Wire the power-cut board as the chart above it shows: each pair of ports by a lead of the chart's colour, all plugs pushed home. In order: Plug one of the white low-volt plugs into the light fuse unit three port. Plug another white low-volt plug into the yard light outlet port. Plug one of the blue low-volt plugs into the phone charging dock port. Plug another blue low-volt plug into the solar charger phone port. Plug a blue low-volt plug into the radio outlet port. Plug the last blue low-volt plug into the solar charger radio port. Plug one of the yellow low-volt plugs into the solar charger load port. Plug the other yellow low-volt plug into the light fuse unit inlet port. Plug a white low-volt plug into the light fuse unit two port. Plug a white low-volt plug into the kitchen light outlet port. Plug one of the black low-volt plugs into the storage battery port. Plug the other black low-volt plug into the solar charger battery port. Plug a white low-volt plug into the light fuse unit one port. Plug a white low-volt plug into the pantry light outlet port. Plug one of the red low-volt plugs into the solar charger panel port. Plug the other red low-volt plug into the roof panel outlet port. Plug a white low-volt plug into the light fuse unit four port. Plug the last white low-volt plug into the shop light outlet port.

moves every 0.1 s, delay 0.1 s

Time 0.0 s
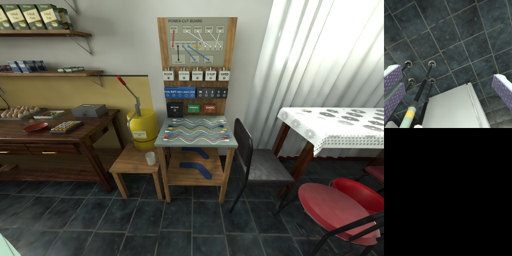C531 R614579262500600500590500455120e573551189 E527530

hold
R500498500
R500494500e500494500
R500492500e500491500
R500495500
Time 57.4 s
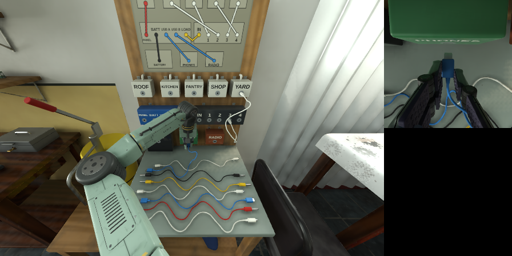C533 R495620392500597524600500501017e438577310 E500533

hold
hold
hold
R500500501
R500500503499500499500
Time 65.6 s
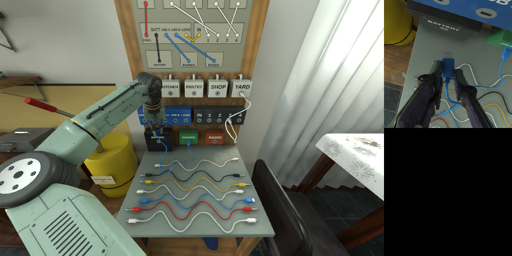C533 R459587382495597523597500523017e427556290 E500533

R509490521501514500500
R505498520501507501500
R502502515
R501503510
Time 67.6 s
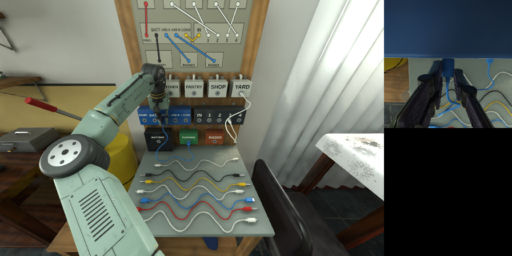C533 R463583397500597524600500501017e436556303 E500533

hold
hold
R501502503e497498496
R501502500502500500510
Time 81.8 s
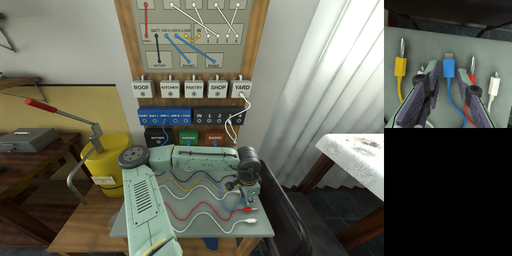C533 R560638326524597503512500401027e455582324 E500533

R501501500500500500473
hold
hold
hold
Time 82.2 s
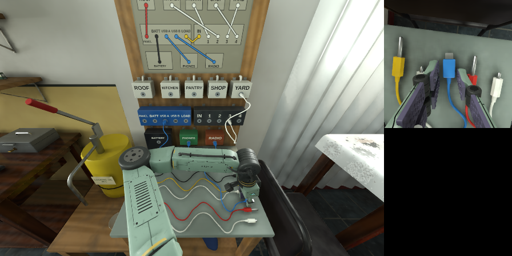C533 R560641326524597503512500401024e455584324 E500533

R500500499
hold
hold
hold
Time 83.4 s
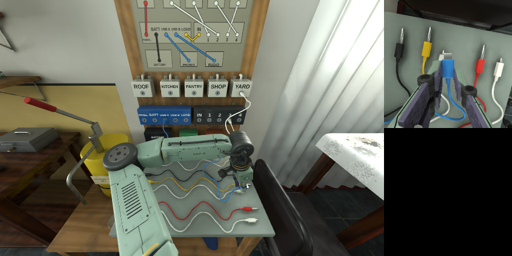C533 R551625334524597505522500402017e448576318 E500533

R454482539500474500500
R454483536500474501500e478489478
R452481534500473501500e480484477
R453477530501474501500e483483478
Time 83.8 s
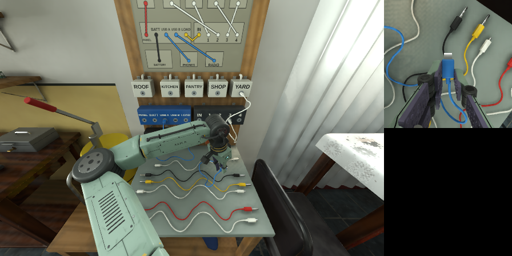C533 R532617350521597513556499417017e437572308 E500533

R453473529501474501500e486484480
R455472533500473501500e493481486
R460473536500474500500e500481493
R461472537500474500500e503480496
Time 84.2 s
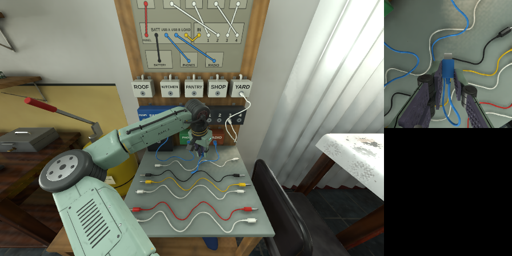C533 R511606364514597520584499446017e431565300 E500533

R459470536501474501500
R458467531501474501500
R458464526501475501500
R461467522500482501500e507481498
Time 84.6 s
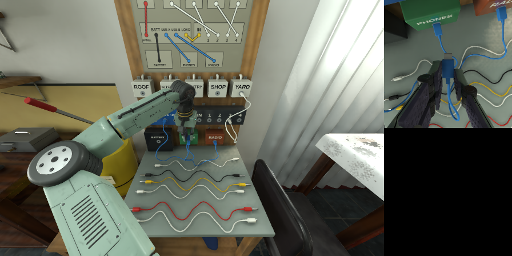C533 R494593379505597523598499482017e433557299 E500533

R468476521500490501500e507486500
R477487522
R487497521501499501500
R494502517
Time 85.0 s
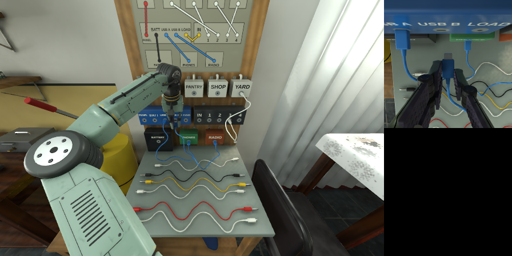C533 R479582388500597524600499500017e436551300 E500533

R498503512501500500500
hold
R500501501
hold
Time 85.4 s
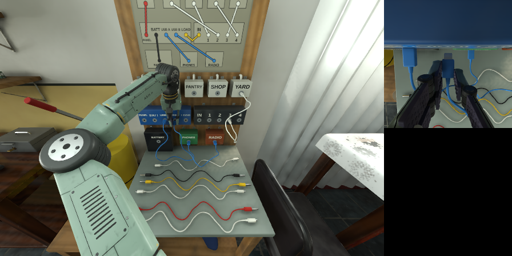C533 R478582393500597524600500500017e438552303 E500533

hold
hold
R500500501
R500501502499500500500
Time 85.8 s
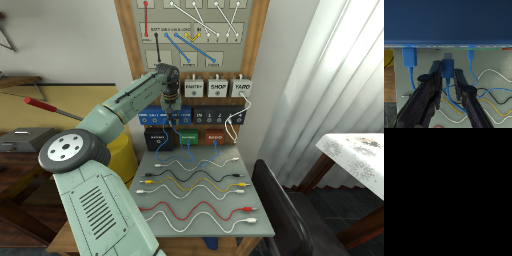C533 R478582393500597525600500500017e438552302 E500533

R500501504
R501501505499499500500
R500500506
R500500506
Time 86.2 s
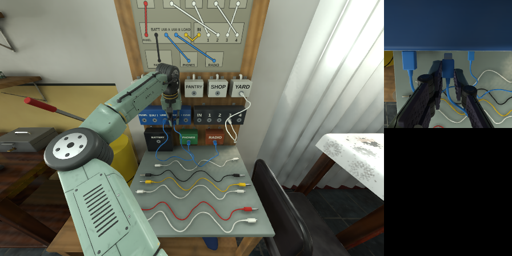C533 R478583395500597523600500501017e439552304 E500533

R500500506501500500500
R500501506502500500500
R500502508
R500502509502500500500
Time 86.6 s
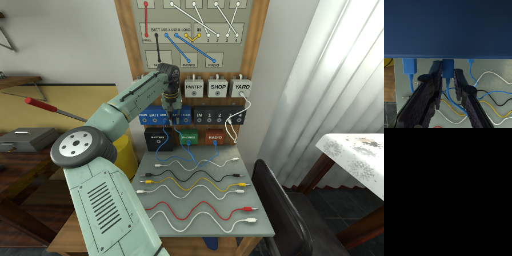C533 R478583397500597523600500501017e441553306 E500533

R500502510
hold
hold
R500502503
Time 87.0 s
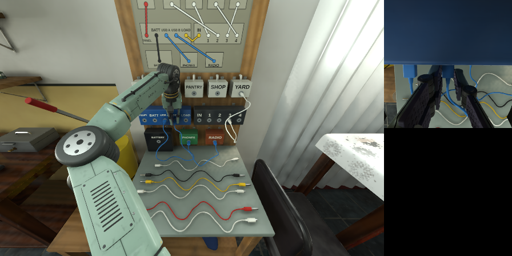C533 R478583398500597523600500501017e442553307 E500533

R500502500502500500510e496497495
R500502500502500500509
hold
hold
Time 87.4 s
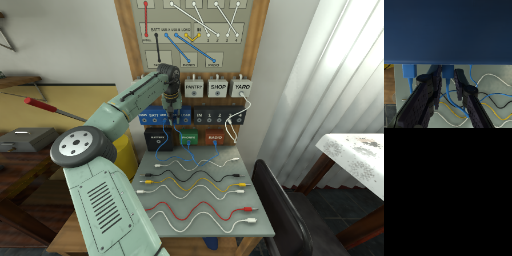C533 R478583398500597525600500501022e441552305 E500533

R500498499
R500493496
R500485491
R499477482500496500500
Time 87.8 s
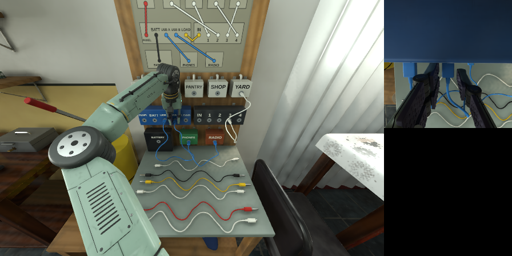C533 R478582397500597525600500501026e440552304 E500533

R498474474500492500500
R496482466499485500500e490483477
R493494462499478500500e486485472
R489509460499473500500e482492469
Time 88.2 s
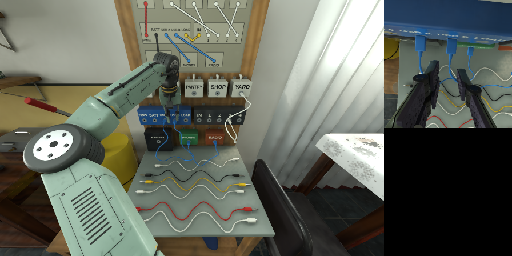C533 R477573387497597525599500513026e437546298 E500533

R485522461499471499500e481498470
R482531465499471499500e482502472
R481535469499471500500e485503475
R482538470499470500500e487504478
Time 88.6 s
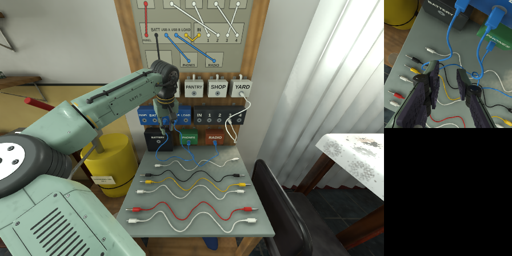C533 R471580370487597522586499552026e429544285 E500533

R483538472499471499500e486513484
R482538474499471499500e484522488
R479540477499470500500
R477540481499470500500
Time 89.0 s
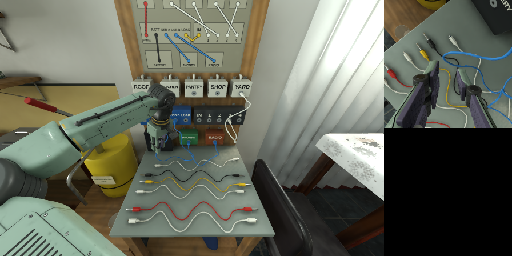C533 R463597358480597514555499583026e423550277 E500533

R477541483500471500500
R478541486500475500500
R481539489500479500500e493513492
R487532493500487499500e495510494
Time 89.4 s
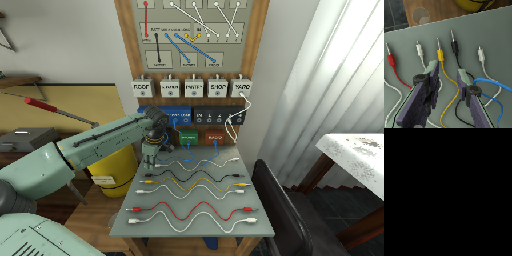C533 R453614351476597504516500599026e419556272 E500533

R494522496500495500500
R498511498500499500500
hold
hold
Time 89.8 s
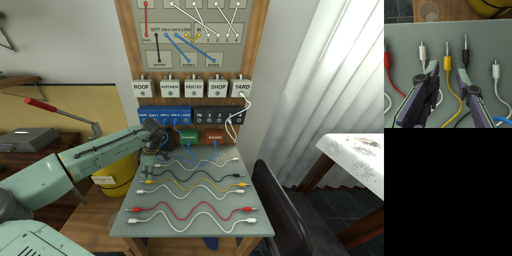C533 R450625348476597501504500600026e417560271 E500533

hold
R500507500
R499515500500499500500
R499522500
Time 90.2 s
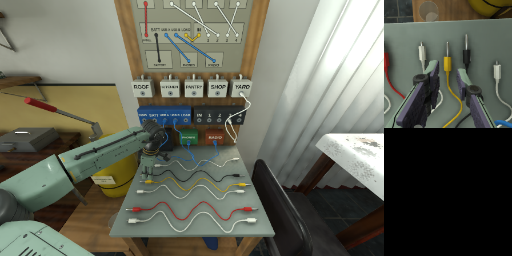C533 R450627348476597501504500600026e417560271 E500533

R500524500
R501522500
R500518500
R500513500e501502503
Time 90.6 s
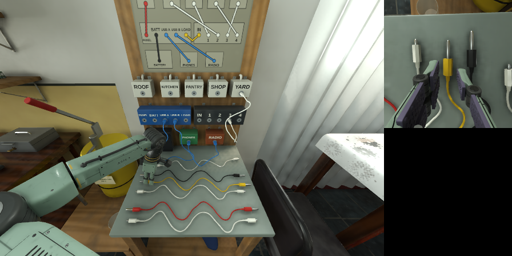C533 R450636348476597501503500600026e416566272 E500533

R501509500e501502503
R500505500500500500500e500502501
R500502500500500500474
hold
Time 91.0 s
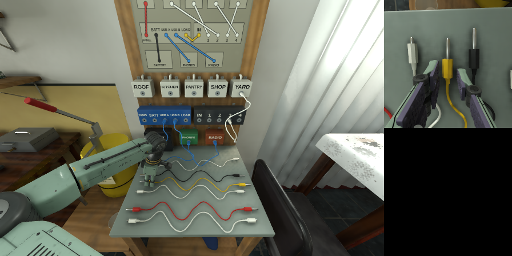C533 R450640348476597501503500600026e416567273 E500533

hold
hold
hold
hold
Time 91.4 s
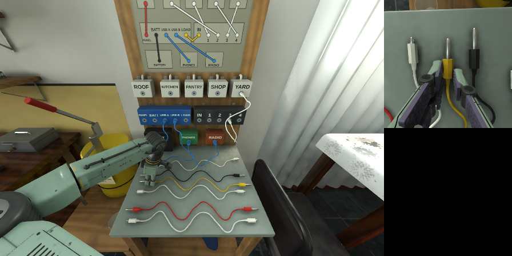C533 R450640348476597501503500600015e416567273 E500533

hold
hold
R500499500
R500491500
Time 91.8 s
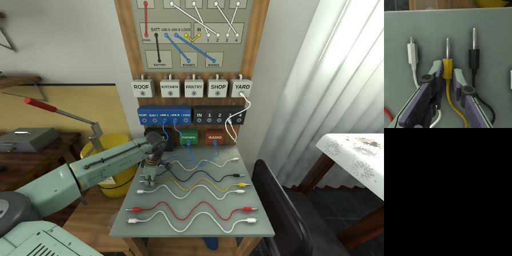C533 R450640348476597501503500600014e416567273 E500533

R501481500
R504468501500504500500
R508458503500510500500e505479499
R514453504499518500500e506477499
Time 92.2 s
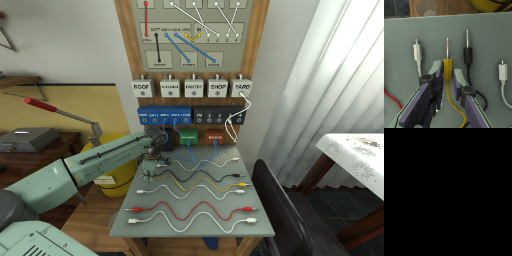C533 R451629349476597502508499600014e416564272 E500533

R519451506499525500500e506479500
R523451507499529500500e506483502
R525452508500529500500e507485505
R528454510500530500500e508487509
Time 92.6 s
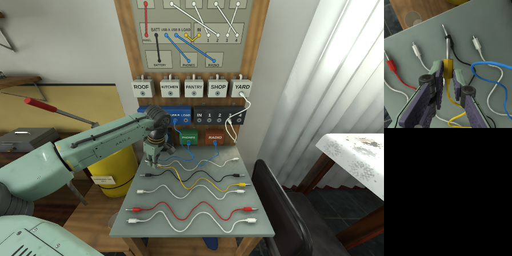C533 R459608351478597511544500590014e419555272 E500533

R530455511500530500500e509488512
R532458513500530500500e511490518
R534460516500530500500e513492523
R536467522500530500500e516494528
